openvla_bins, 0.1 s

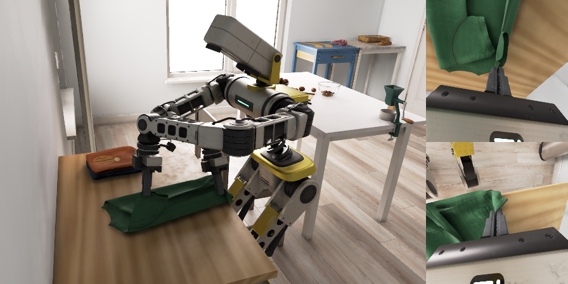R 25 171 1259, 20 98 5, 43 -4 -90, 2. L -206 150 1112, -9 98 19, 51 21 -84, 3. Base. Camera 710, 3 -91 -41

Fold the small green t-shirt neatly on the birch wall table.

127 128 130 124 129 126 4 125 129 135 124 127 127 2 128 128 128
